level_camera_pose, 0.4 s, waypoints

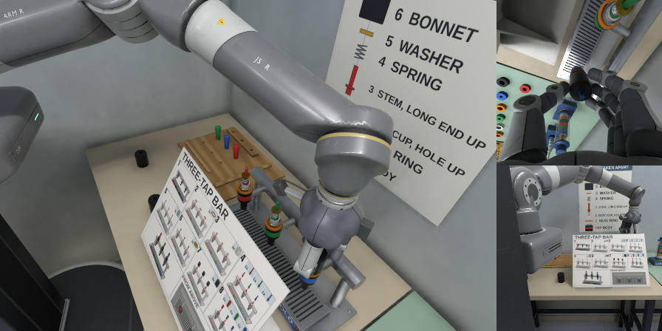R 160 486 319, 6 100 7, 59 -9 81, 37, tips 0 -29 176, 30 23 177, 0 31 178, -30 24 177. Camera 703, 4 65 76, 100 -6 0
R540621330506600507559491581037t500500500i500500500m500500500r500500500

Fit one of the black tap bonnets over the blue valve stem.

R540622330506600507561491579045t500495500i500505500m500505500r500505500
